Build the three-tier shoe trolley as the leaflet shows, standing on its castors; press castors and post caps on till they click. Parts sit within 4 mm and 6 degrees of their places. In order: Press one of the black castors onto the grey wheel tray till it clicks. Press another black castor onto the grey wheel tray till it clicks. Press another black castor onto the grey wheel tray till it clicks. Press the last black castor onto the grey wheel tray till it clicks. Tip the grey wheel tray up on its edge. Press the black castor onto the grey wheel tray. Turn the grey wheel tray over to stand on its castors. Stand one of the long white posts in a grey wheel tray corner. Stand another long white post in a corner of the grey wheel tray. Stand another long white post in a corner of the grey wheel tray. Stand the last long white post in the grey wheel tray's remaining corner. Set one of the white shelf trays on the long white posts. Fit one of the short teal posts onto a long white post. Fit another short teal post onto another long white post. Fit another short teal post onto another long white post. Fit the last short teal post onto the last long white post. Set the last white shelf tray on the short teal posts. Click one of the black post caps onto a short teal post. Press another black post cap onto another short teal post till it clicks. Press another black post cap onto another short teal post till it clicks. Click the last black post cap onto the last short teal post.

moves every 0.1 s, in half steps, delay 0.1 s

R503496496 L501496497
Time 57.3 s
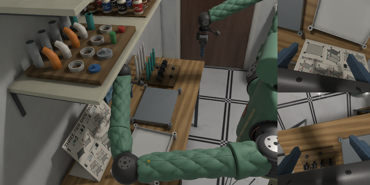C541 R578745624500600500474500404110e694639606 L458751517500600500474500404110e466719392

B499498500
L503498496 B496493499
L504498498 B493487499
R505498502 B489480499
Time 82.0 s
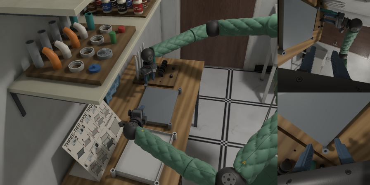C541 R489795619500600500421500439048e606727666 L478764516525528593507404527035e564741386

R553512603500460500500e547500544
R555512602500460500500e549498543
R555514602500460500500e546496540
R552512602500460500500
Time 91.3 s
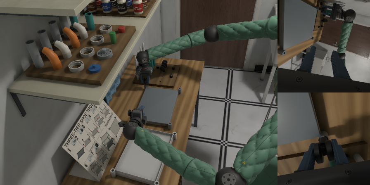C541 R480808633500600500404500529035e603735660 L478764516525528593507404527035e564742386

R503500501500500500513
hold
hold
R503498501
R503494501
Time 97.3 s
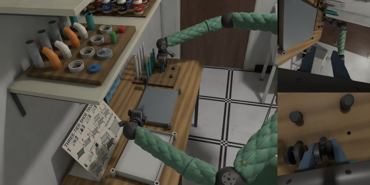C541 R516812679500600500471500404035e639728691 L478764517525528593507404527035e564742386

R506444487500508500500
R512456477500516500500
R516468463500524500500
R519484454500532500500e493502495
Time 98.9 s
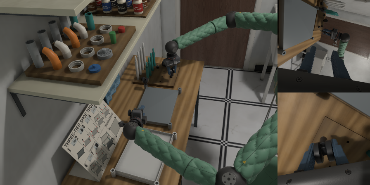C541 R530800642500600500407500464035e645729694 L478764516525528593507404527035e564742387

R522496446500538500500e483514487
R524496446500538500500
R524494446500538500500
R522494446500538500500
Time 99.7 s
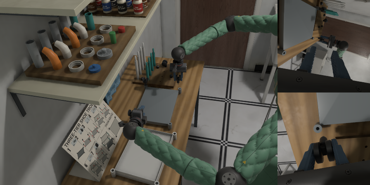C541 R538799619501600500402500518035e643735690 L478764516525528593507404527035e564742387

R512496477500516500500
R507498489500510500500e489502493
hold
hold
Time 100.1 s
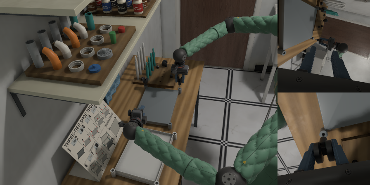C541 R540798614500600500404500530035e642737689 L478764516525528593507404527035e564742387

R503496501
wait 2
R501502502
R501508502
R504516502
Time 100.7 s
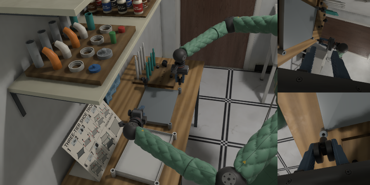C541 R540799614500600500404500529035e642737689 L478764516525528593507404527035e564741387

R504522502499498503500
R502522503
R501520502
R503518501
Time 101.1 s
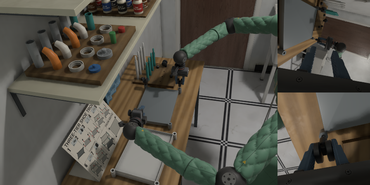C541 R540803615499600500404499528035e643739689 L478764516525528593507404527035e564741387

R503518501
R503518501
R503520501
R503520501
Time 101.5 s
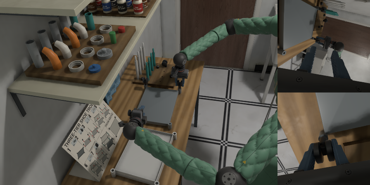C541 R540807615500600500404500529035e643741688 L478764516525528593507404527035e564741387

R503520501
R503522501
R503524501
R503526501
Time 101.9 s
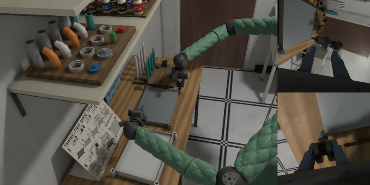C541 R540809615500600500404500529035e643741687 L478763516525528593508404527035e564741387

R503524501
R503512501
R503500501e491498496
R503498501
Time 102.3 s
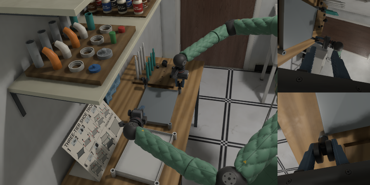C541 R540809615500600500404500529035e643742687 L478764516525528593507404527035e564742387

hold
hold
hold
R504498500500500500513
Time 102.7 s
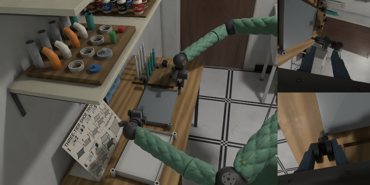C541 R540809615500600500404500528035e643741688 L478764516525528593507404527035e564742387

R503498501
hold
hold
R503496501
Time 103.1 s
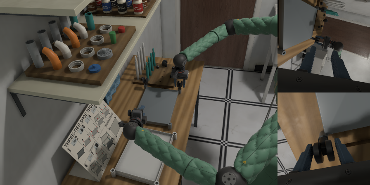C541 R540809615500600500404500529048e643741688 L478764516525528593507404527035e564741387

R503488501
R503476501
R501456502
R500438504500498500500
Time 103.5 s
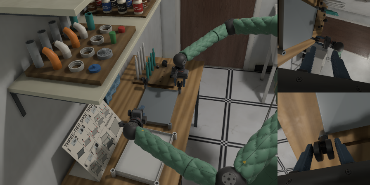C541 R540807615500600500404500529048e643740688 L478764516525528593507404527035e564741387

R499436514500492500500
R496446528500486500500
R492468546500476500500
R489486560500466500500e503476512
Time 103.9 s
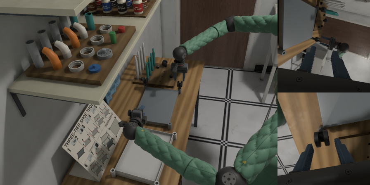C541 R539795617500600500403500523048e643735690 L478764516525528593507404527035e564741387

R486500571500462500500e504478511
R484504572500460500500
R484504572500460500500
R486506571500460500500
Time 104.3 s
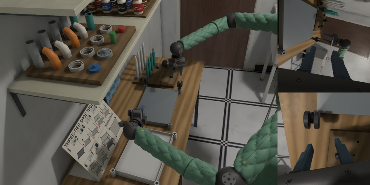C541 R536794631500600500400500498048e646730694 L478764516525528593507404527035e564742387

R486506571500460500500
R486506571500460500500
R484506572500460500500
R485504574501460502500e494488501
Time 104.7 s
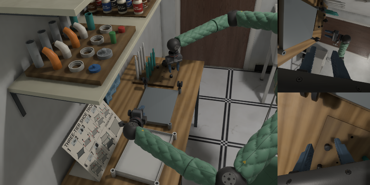C541 R532796645500600500405500469048e648728696 L478764516525528593507404527035e564742387

R484504572501460502500
R484504572500460500500
R484506572500458500500
R484506572501458502500
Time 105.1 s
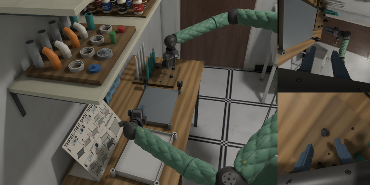C541 R528798660500600500418500443048e649725697 L478764517525528593507404527035e564742387

R485506569501460502500
R484504572500460500500
R484504572500460500500e473496490
R483504570501460502500e471494489
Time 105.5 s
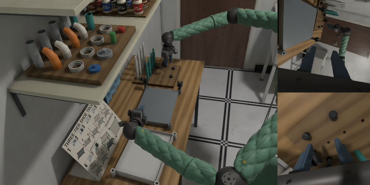C541 R525799675500600500438500421048e649724697 L478764517525528593507404527035e564742386

R485504566501462502500
R489504560500466500500
R490502547500474500500
R494500534501480502500
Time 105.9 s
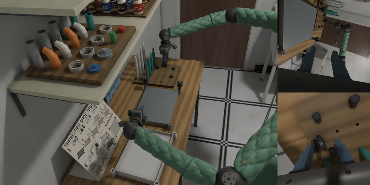C541 R521801689500600499462499408048e647722697 L478764517525528593507404527035e564742386

R498498517
hold
R502496499502500499500
hold
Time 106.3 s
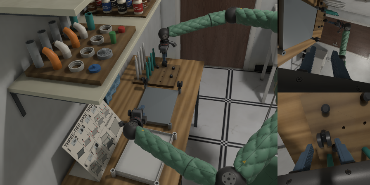C541 R520801694500600499470499405048e646722696 L478764517525528593507404527035e564742386

hold
R502506499
R502518499
R502538499
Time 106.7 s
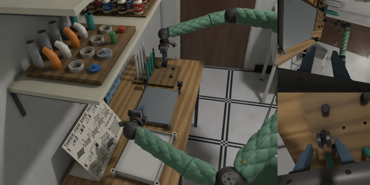C541 R520802694500600500470500404048e646722696 L478764517525528593507404527035e564742386

R502550499
R503552498
R502542499
R502524499
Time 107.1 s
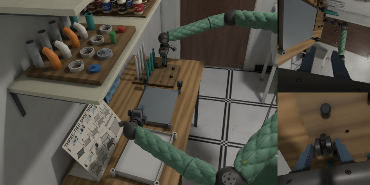C541 R520812694500600500470500405048e645727694 L478764517525528593507404527035e564742386

R502512499
hold
hold
R502496499500500500460
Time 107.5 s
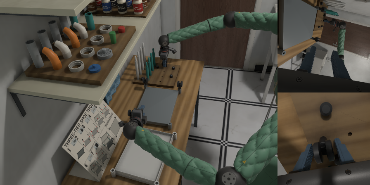C541 R520816694500600500470500404048e644729693 L478764517525528593507404527035e564742386

R502496499500500500460
R502496499500500500460
R503496501501500502490
R503496501501500502490e481500490
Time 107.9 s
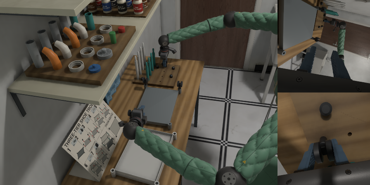C541 R520816694500600500470500404035e644729693 L478764517525528593507404527035e564742386

R503490498500500500490
R502478499
R503464498
R501450495500502500500
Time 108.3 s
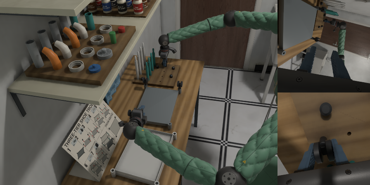C541 R520814694500600500470500404035e644727694 L478764517525528593507404527035e564741386

R500444479500506500500
R500446461498512501500
R500462433500518500500
R499478410500524500500e473504486
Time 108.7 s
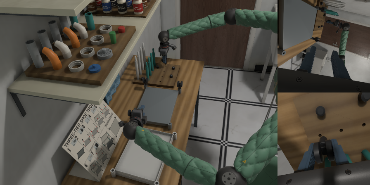C541 R520804690500600500466500406035e646724696 L478764517525528593507404527035e564741386

R498490390500528500500e466510481
R499492387499532498500e464516477
R500494384497532499500e462522474
R497494384498532501500e461522472
